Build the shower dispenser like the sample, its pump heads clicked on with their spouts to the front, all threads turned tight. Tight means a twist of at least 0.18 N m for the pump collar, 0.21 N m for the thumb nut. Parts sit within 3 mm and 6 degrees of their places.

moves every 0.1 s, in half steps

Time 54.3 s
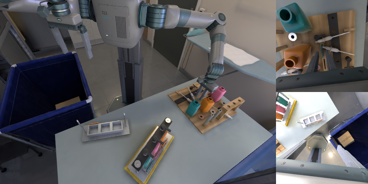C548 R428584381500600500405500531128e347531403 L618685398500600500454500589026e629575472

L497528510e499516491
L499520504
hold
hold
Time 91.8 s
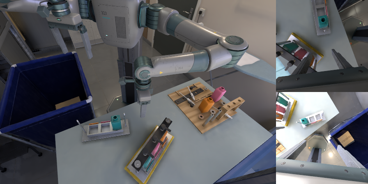C548 R427584381500600500405500531128e347530403 L508639341500600500484500599080e588563358

L644468509500502500500
L645480514
L647488519
L646496525
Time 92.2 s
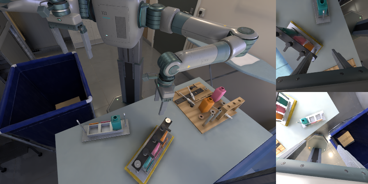C548 R428584381500600500405500531128e347530403 L531636342499600500485500599080e607562375

L646502529
L642510534
L641518538
L639528544501502498500
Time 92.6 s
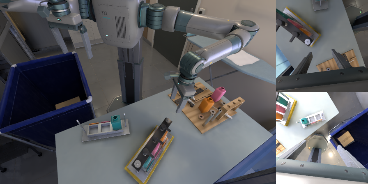C548 R428584381500600500405500531128e347530403 L554638347499600500485500599080e621562395

L639534546
L636538547
Re501502498 L635540551e538496620
L634540554
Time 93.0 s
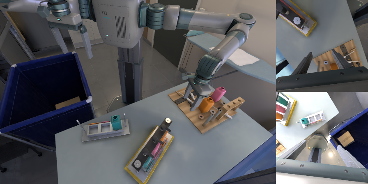C548 R428584381500600500405500531128e347530403 L576644354499600501486499599080e629560415

L632538558
L629538563
L627538567
L627538569e510490604
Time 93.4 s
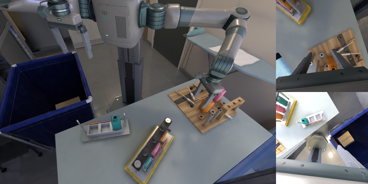C548 R428584381500600500405500531128e347530403 L596651363499600500486500599080e633559434

L626538571e506492599
L624540570499502497500e502494591
L619540568e499492580
L600538560e498494558
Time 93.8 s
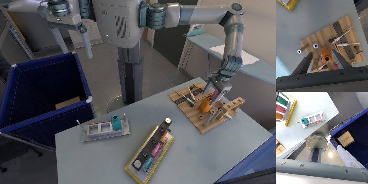C548 R428584381500600500405500531128e347531403 L616658374500600500487500599080e633558449

L579530549e498494539
L548520533e498500525
Le499498508
hold
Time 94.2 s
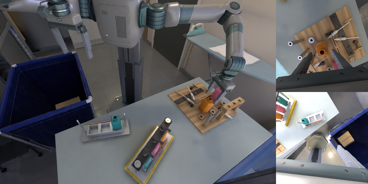C548 R428584381500600500405500531128e347531403 L624661378500600500487500599080e633557455

L501498503500500500500
hold
hold
L499514502500492500500
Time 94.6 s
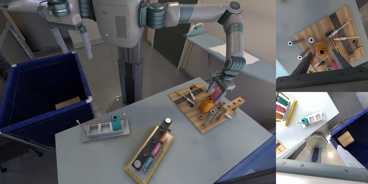C548 R428584381500600500405500531128e346530403 L624661378500600500487500599080e633557455

L499532504500484500500
L499552504500484500500
L499562504500488500500e503518472
L499560502
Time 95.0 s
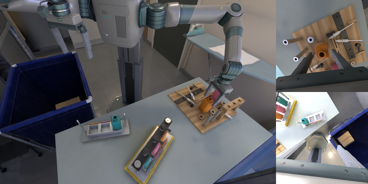C548 R428584381500600500405500531128e347530403 L624670379500600500479500598080e633558452

L499550502
L499532504
hold
hold
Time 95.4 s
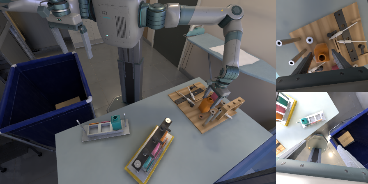C548 R428584381500600500405500531128e347530403 L624675379500600500479500598080e633560449

L499500502500500500469
L499498502
hold
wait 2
L497498501498500499494
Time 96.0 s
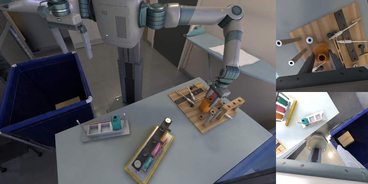C548 R428584381500600500405500531128e347530403 L624675379500600500479500598054e633560449

hold
hold
L499498504
hold
hold
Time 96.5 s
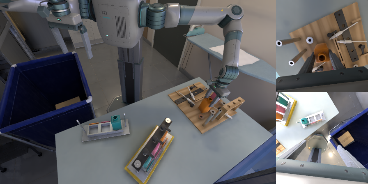C548 R428584381500600500405500531128e347531403 L624675379500600500479500598054e633560449

hold
hold
L497498503
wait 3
L497472501
L492444499
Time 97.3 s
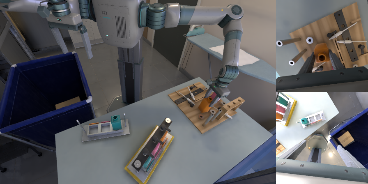C548 R428584381500600500405500531128e347531403 L624674379500600500479500598054e633560449

L471414491e498490518
L448396479e498490512
L421396466e500494487
L403404456e500502462
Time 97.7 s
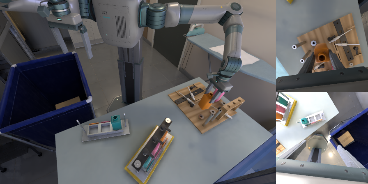C548 R427584381500600500405500531128e346530403 L616659375500600499478501598054e633558452

L390412449
L385416447
L385418447
L384418449
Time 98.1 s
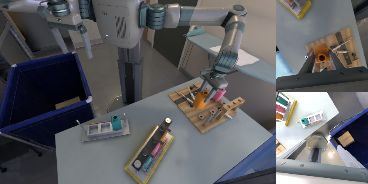C548 R428584381500600500405500531128e347531403 L598646366500600500479500598054e633558443

L382418449500502500500
L382418451
L381418452
L381416452
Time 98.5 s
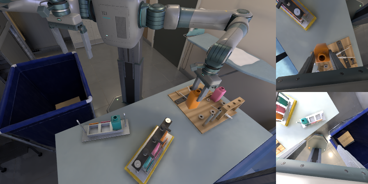C548 R428584381500600500405500531128e347531403 L582635359501600500479500598054e632559427

L380416456
L378418460
L376422461
L371428462500502500500e443492366
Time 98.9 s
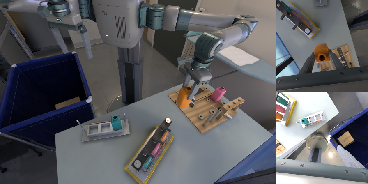C548 R428584381500600500405500531128e347530403 L560620351500600500479500598054e626560408

L365446462e432488362
L361464461e422486361
L356482463e416486365
L354490465499502502500
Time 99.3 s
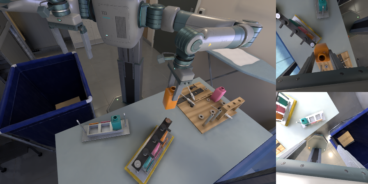C548 R427584381500600500405500531128e347530403 L542615345501600500480500598054e615558386

L352496470
L351502474
L351512479
L353522479
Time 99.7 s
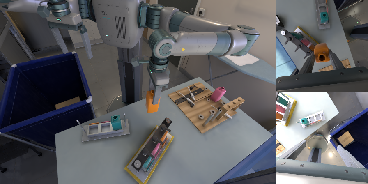C548 R428584381500600500405500531128e347530403 L515616339500600500481500598054e598557367

L354532482
L354540484e371512413
L355544486500502500500
L354544488
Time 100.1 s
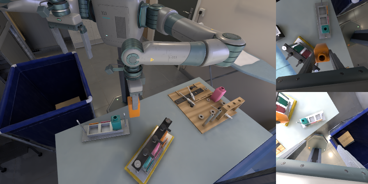C548 R428584381500600500405500531128e347530403 L493623336501600501481500598054e578558352

L356546491
L357548493497502501500
L358550496
L360554498
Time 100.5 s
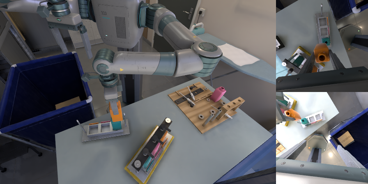C548 R427584381500600500405500531128e347530403 L470631335501600500482500598054e557563343

L365564500e366540473
L371574502e372542481
L379586504
L387594505
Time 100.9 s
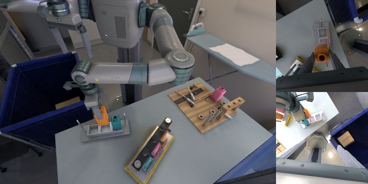C548 R427584381500600500405500531128e347530403 L450643335501600500482500598054e536569339

L395602506499502502500
L402602504
L418592505
L437572505
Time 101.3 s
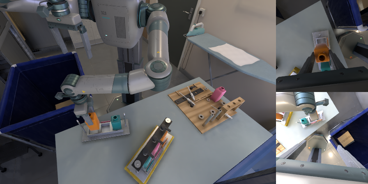C548 R427584381500600500405500531128e347530403 L434658335501600500483500599054e520579340

L461544502
hold
hold
hold
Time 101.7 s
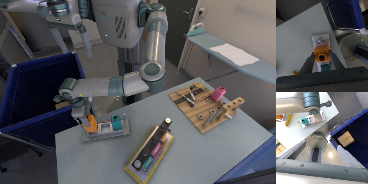C548 R427584381500600500405500531128e347530403 L431663335500600500483500599054e515583342

L501500503
hold
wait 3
L504496501
hold
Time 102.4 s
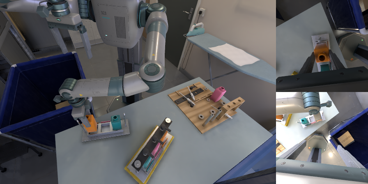C548 R427584381500600500405500531128e347530403 L431663335500600500483500599054e515583342

hold
L501498503
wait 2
L499510502499500504500
L497520501498500508500
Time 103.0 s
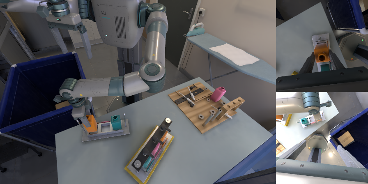C548 R427584381500600500405500531128e347530403 L431663335500600500483500599054e515583342

L498524499
L500522500
L500514500e497504501
hold
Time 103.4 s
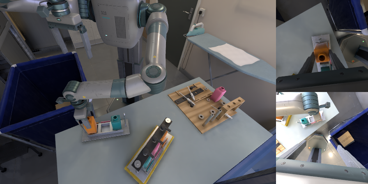C548 R427584381500600500405500531128e347530403 L431666335497600499483500599054e516585342

hold
hold
hold
hold
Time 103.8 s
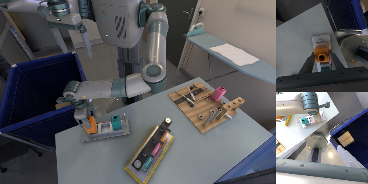C548 R427584381500600500405500531128e347530403 L431666335497600499483500599054e516585342

hold
hold
L501500503
L499496502
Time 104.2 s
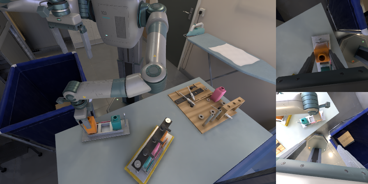C548 R427584381500600500405500531128e347530403 L431666335497600499483500599054e516585342

hold
hold
L501496503
hold
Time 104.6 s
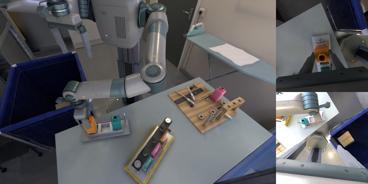C548 R427584381500600500405500531128e347530403 L430666335497600499483500599054e516584342

hold
hold
hold
hold
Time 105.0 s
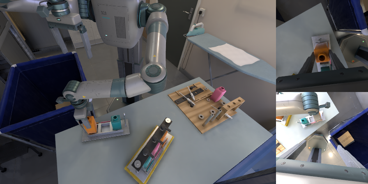C548 R427584381500600500405500531128e347530403 L430666335497600499483500599054e516584342

hold
L502500501
hold
L503500499
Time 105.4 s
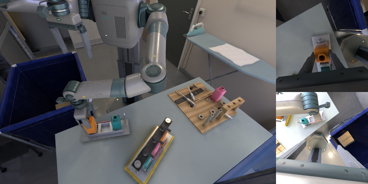C548 R427584381500600500405500531128e347530403 L430666335497600499483500599054e516584342

L504500499
L504500501
L505500504
L504500506
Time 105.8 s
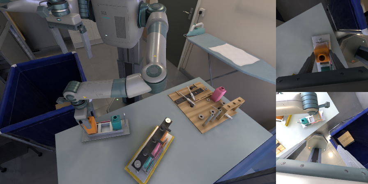C548 R427584381500600500405500531128e347530403 L431666335496600499483500599054e517585342

L503500505
L500500506
hold
L498500506
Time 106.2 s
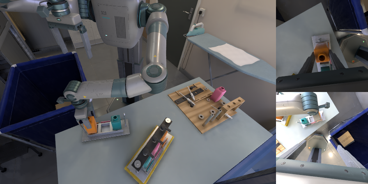C548 R427584381500600500405500531128e347530403 L431666335496600499483501599054e517585342

L496500505
hold
L497500503
L497502501
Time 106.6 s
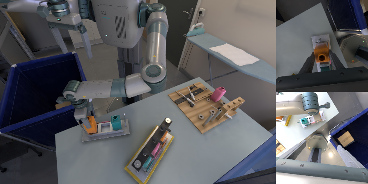C548 R427584381500600500405500531128e347530403 L431666335497600499483501599054e516585342

L498502499
L499502497
hold
L501502498
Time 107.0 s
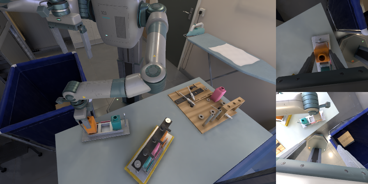C548 R427584381500600500405500531128e347530403 L430666335497600500483500599054e516585342

L503502499
L504502499
hold
L506502502
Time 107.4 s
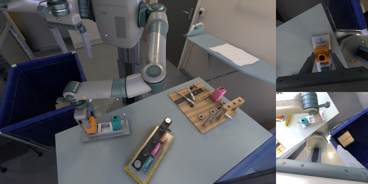C548 R427584381500600500405500531128e347530403 L430666335496600500483500599054e517585342

L503504503
hold
L501506503
hold
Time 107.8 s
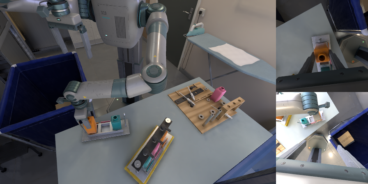C548 R427584381500600500405500531128e347530403 L430666335496600499483500599054e517585342

hold
L501502503
L501500503
L503500499
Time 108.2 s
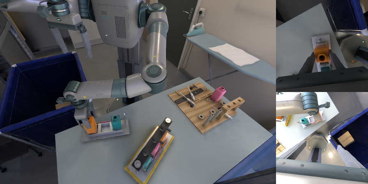C548 R427584381500600500405500531128e347530403 L430666335496600499483500599054e517585342

L505500497
hold
L507500498
L506500502
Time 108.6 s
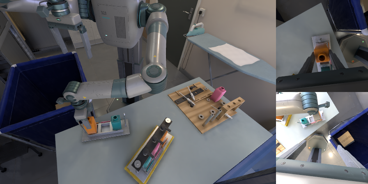C548 R427584381500600500405500531128e347530403 L431666334496600500483500599054e517585342

hold
L505500504
L504500506
hold
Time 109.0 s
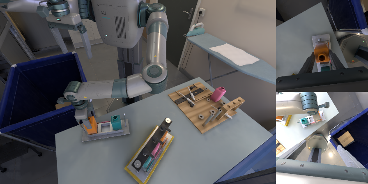C548 R427584381500600500405500531128e347530403 L431667335497600499483500599054e517585342

L500498506
hold
L498496508
hold
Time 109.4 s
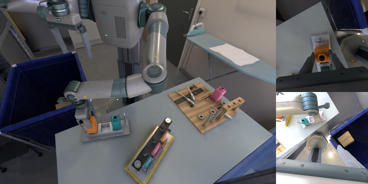C548 R427584381500600500405500531128e347530403 L431667335497600499483501599054e517585342

L496498505
L496498505
L497498503
L495498503
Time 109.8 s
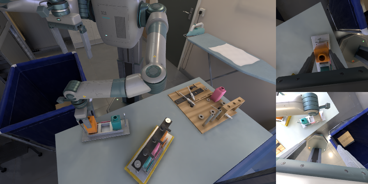C548 R427584381500600500405500531128e347530403 L431667336497600499483501599054e516585342

hold
L494498500
hold
L494498498
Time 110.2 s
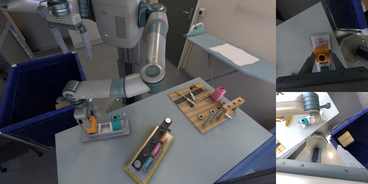C548 R427584381500600500405500531128e347530403 L431667336498600499483501598054e515585342

L495500496
hold
L496500494
L496500494
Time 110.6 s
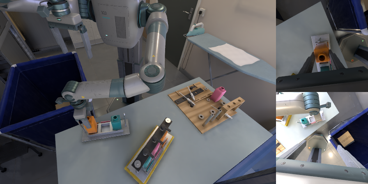C548 R427584381500600500405500531128e347530403 L431667335499600500483500598054e515585342

L498500493
hold
L499500496
L501500498
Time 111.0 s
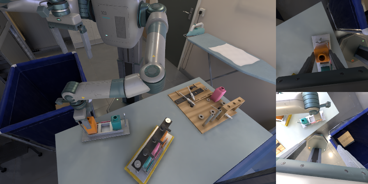C548 R427584381500600500405500531128e347530403 L431667334498600500483500598054e515585342

L503500499
L503500499499502504500
L504500499
L504500501
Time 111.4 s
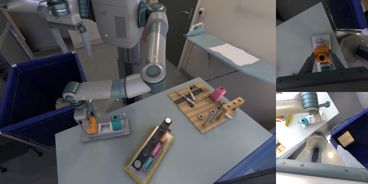C548 R427584381500600500405500531128e347530403 L431667334497600500483499599054e516585342

hold
L501502504
L498504506
hold
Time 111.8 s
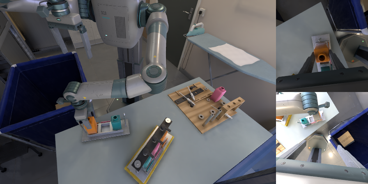C548 R427584381500600500405500531128e347530403 L431667335497600500483500599054e517585342

hold
hold
hold
L499512502
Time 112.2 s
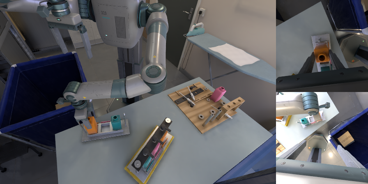C548 R427584381500600500405500531128e347530403 L431667335497600499483500599054e516585342

L499526502
L499536502
L499534502
L499522502
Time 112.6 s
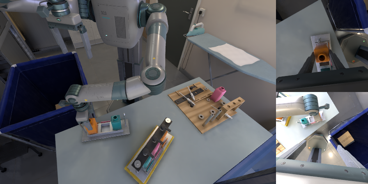C548 R427584381500600500405500531128e347530403 L431671335497600500483500599054e516588343

L499512502499500502513
hold
L501500503
hold
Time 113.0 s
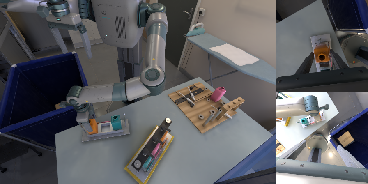C548 R427584381500600500405500531128e347530403 L431674335497600499483500599067e516589343

hold
hold
hold
hold
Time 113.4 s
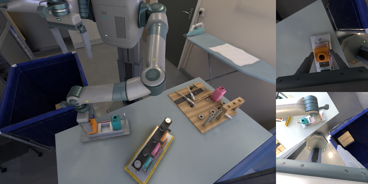C548 R427584381500600500405500531128e347530403 L431674335496600499483500599067e517589343

hold
hold
hold
hold
